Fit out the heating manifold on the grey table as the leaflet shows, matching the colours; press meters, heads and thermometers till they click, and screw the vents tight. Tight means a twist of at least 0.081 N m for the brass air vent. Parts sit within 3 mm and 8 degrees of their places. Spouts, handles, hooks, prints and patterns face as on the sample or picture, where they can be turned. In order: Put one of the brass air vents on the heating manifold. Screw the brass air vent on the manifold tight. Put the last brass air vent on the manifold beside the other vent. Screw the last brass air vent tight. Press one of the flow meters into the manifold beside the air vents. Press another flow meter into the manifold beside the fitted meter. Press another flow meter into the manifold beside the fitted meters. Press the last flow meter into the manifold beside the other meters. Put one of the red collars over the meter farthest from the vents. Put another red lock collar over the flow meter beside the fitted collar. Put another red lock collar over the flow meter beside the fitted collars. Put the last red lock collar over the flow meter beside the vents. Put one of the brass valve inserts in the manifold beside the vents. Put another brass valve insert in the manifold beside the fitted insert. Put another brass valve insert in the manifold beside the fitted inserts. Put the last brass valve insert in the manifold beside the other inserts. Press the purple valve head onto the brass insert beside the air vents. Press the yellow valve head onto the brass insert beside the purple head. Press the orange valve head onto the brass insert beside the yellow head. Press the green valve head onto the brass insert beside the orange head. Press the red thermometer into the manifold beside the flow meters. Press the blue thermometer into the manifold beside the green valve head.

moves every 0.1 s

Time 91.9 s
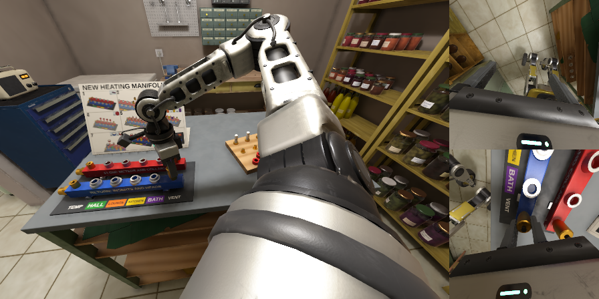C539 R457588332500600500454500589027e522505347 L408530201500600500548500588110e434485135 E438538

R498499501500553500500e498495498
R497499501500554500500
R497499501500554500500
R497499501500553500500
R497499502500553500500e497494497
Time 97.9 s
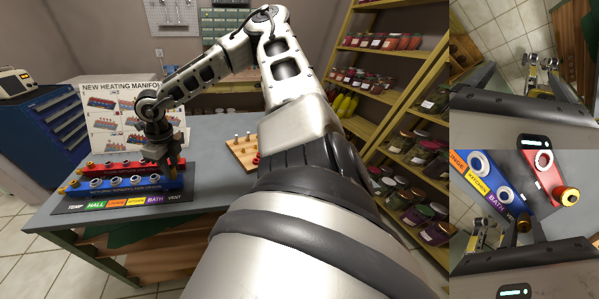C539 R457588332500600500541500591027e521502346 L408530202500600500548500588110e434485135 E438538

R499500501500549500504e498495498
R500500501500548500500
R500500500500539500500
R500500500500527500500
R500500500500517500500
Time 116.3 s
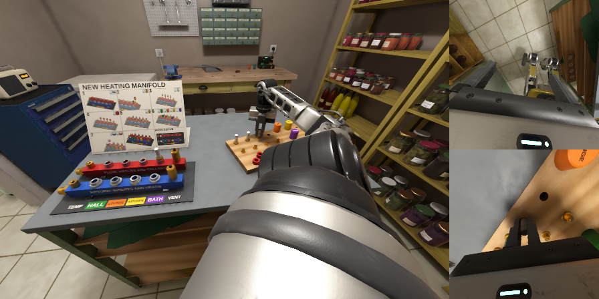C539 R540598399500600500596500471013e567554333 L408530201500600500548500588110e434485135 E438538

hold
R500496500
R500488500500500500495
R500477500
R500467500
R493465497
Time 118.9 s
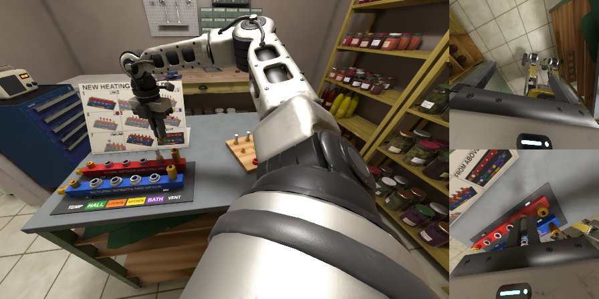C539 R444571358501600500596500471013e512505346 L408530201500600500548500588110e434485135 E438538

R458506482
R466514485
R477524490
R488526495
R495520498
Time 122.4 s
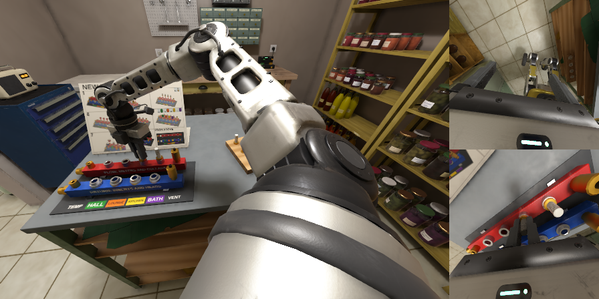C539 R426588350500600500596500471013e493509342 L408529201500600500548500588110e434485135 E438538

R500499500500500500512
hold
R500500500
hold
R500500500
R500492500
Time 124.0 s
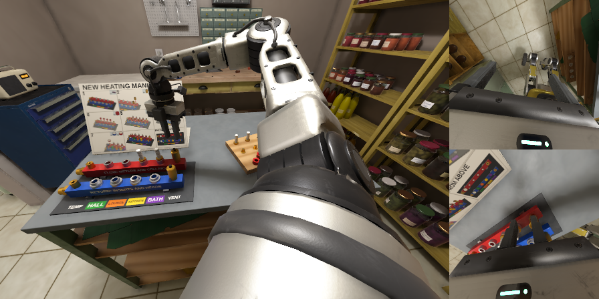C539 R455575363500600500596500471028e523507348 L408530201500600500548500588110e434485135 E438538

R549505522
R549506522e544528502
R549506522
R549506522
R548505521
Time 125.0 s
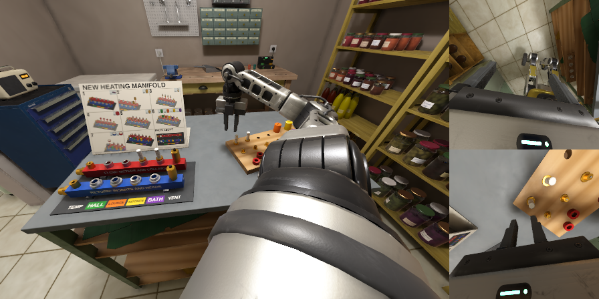C539 R506581385499600500596501472028e560547341 L408530202500600500548500588110e434485135 E438538

R546505520e513509490
R541506519e512502492
R534507516e509501494
R521507511
R511507506
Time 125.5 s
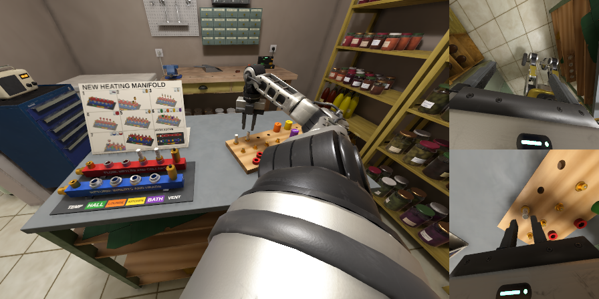C539 R526585393500600500596500471028e565550336 L408530201500600500548500588110e434485135 E438538

R504504502
hold
R500500500
hold
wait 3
Re503492500
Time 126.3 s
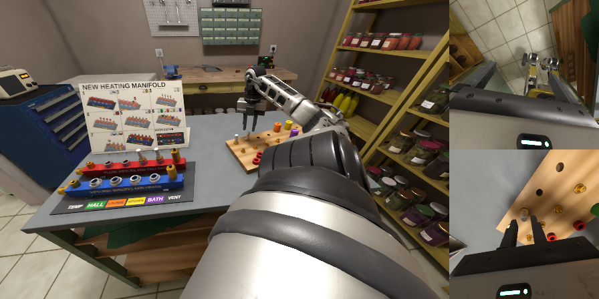C539 R527586393500600500596500471028e565551336 L408530202500600500548500588110e434485135 E438538

Re505486500
Re505485500
Re504488500
Re503490500
Re503489500
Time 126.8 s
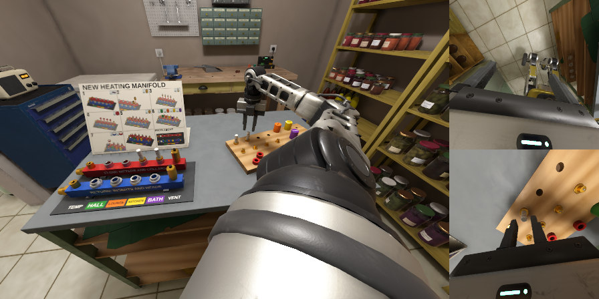C539 R526586394500600500596500471028e568544336 L408530201500600500548500588110e434485135 E438538

Re503488500
hold
hold
hold
R500506500
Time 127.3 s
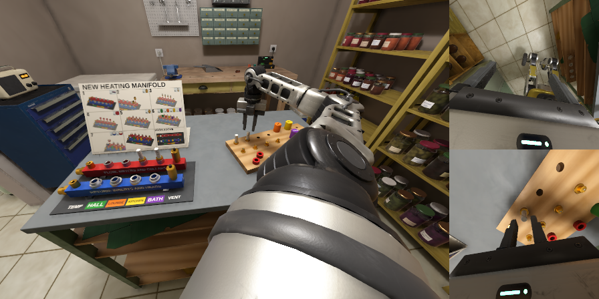C539 R526586394500600500596500471028e569541336 L408530202500600500548500588110e434485135 E438538

R500513500
R501521500e500507499
R501524500e500510498
R500520500e500507499
R500514500e500506499
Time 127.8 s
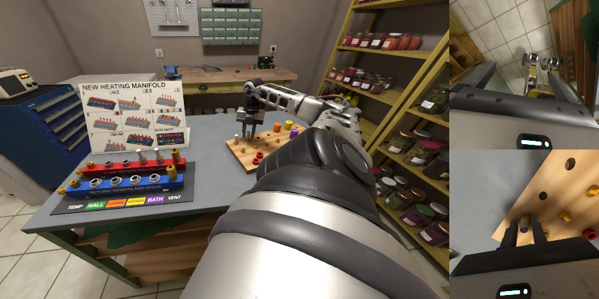C539 R526596394500600500596500471028e569544335 L408530201500600500548500588110e434485135 E438538

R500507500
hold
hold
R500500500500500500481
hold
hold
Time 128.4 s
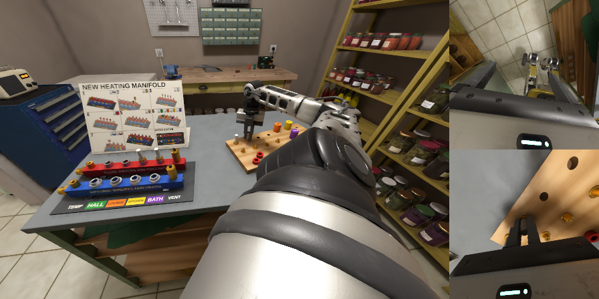C539 R527598394500600500596500471013e569545335 L408530202500600500548500588110e434485135 E438538

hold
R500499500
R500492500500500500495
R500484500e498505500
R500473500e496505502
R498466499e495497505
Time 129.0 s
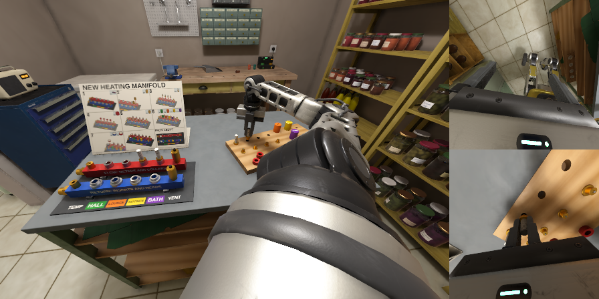C539 R527591394500600500596500471013e568546335 L408530202500600500548500588110e434485135 E438538

R489466495e494493506
R477472491
R465479487
R457485483
R453488481
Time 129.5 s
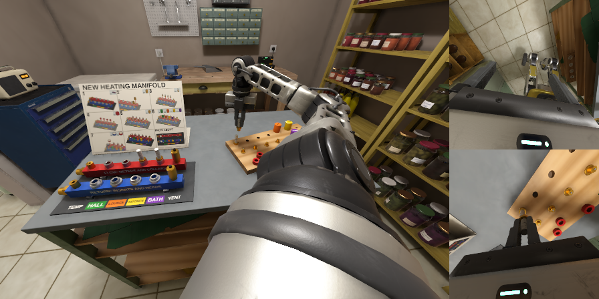C539 R512577388500600500596500471013e563541340 L408530202500600500548500588110e434485135 E438538

R454491481
R459494484
R467498487
R479502491
R489505496
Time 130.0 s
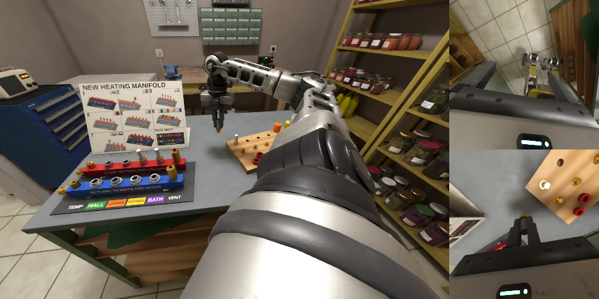C539 R493575380500600500596500471013e555533345 L408530202500600500548500588110e434485135 E438538

hold
R499501500
hold
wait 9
R499500499
hold
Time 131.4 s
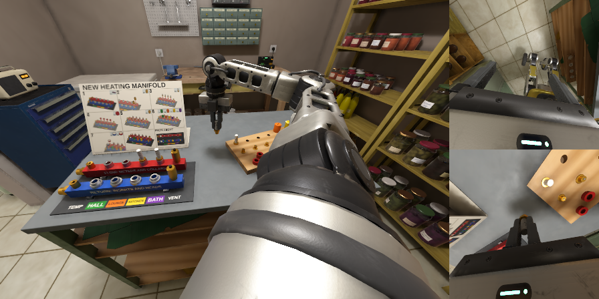C539 R492576380500600500596500471013e554532345 L408530201500600500548500588110e434485135 E438538

hold
hold
hold
hold
hold
hold
R499500500
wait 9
R500499500
hold
hold
hold
hold
hold
hold
hold
R501500500
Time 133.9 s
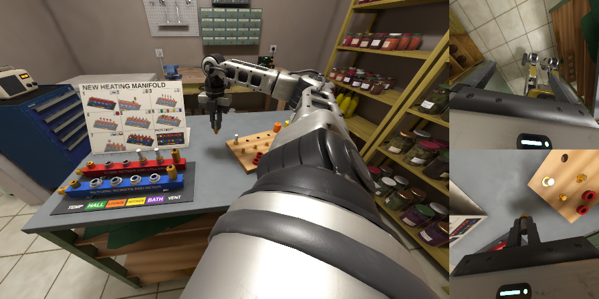C539 R491576380500600500596500471013e554532345 L408530201500600500548500588110e434485135 E438538

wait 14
R500501500
hold
hold
hold
hold
hold
hold
hold
hold
hold
hold
hold
hold
Re500500500
Re500500500
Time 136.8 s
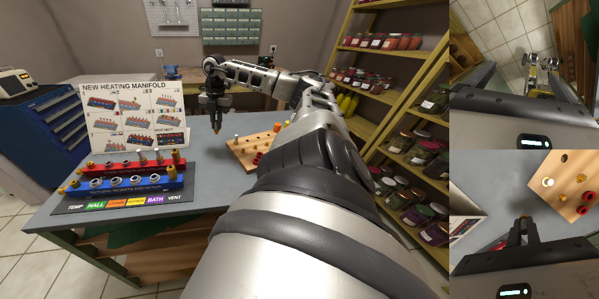C539 R491576380500600500596500471013e554532345 L408530202500600500548500588110e434485135 E438538

Re497515501
R499498500e494522502
R493493497e489524504
R485488494e479530507
R469484488
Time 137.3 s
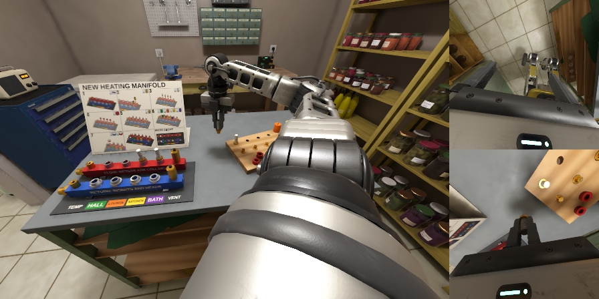C539 R493575380500600500595500469013e554537345 L408530201500600500548500588110e434485135 E438538

R452481482e449535514
R434482476e437523517
R420481471e429513517
R412482468e423502516
R411484467e423495512
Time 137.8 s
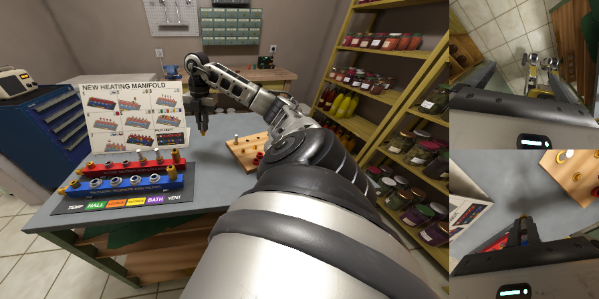C539 R475574373500600497595499469013e537547349 L408530202500600500548500588110e434485135 E438538

R417487468e427493506
R431491473e438495499
R446498478e451496495
R451501480e455497492
R450500480e453497488
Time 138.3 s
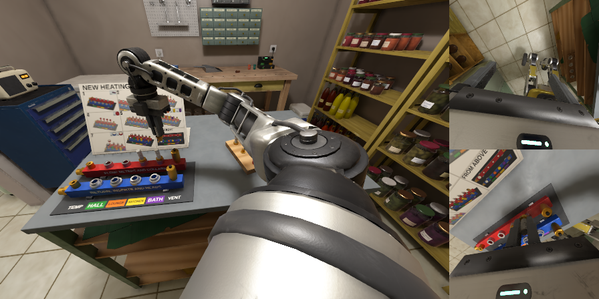C539 R439570359501600500596500471013e504544349 L408530201500600500548500588110e434485135 E438538

R449500480e453496484
R452503481e456497481
R457506482e462496481
R464513485e473496484
R473520490e482496489
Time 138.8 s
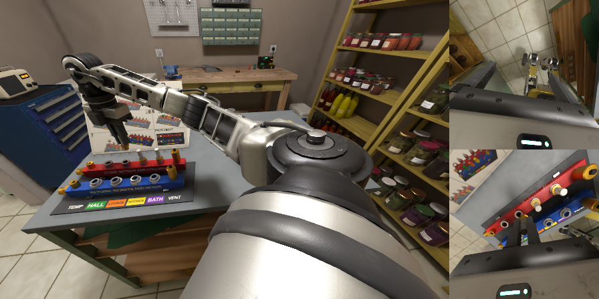C539 R415573350501600500596500471013e482542340 L408530202500600500548500588110e434485135 E438538

R485521495e492499495
R494516498
R499508500
R501503500
hold
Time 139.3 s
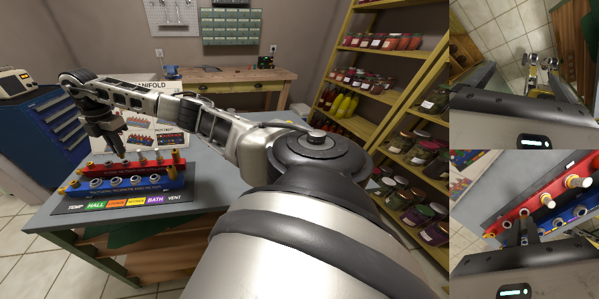C539 R411580348500600500596500471013e480542339 L408530201500600500548500588110e434485135 E438538

hold
hold
R500501500
R501503501
R501506501
R500509500
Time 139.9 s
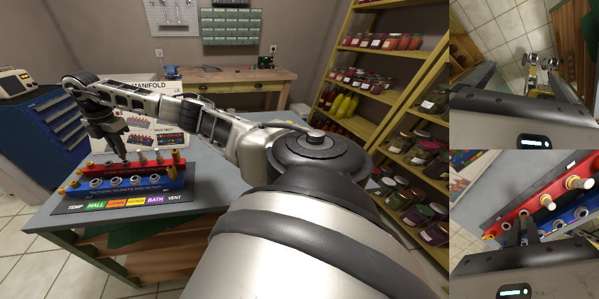C539 R411582348500600500596500471013e481543339 L408530201500600500548500588110e434485135 E438538

R500510500
R500509500
R500509500
R500510500
R500510500
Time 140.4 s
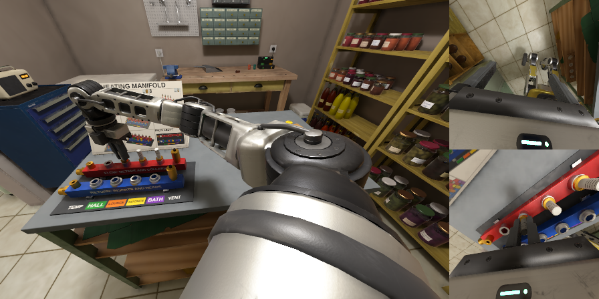C539 R411587348500600500596500471013e481546339 L408530201500600500548500588110e434485135 E438538

R500509500
R500511500
R500514500
R500515500
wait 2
R500519500
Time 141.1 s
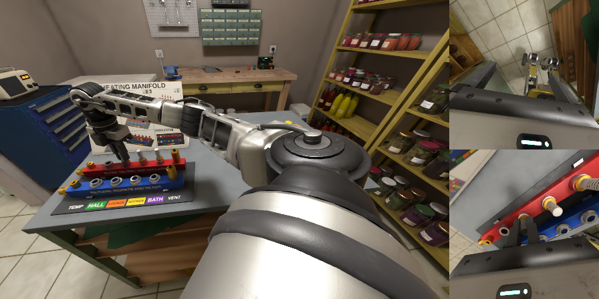C539 R411588349499600501596501471013e481546339 L408530202500600500548500588110e433486135 E438538

R500522499
hold
hold
R500516499
R500509499
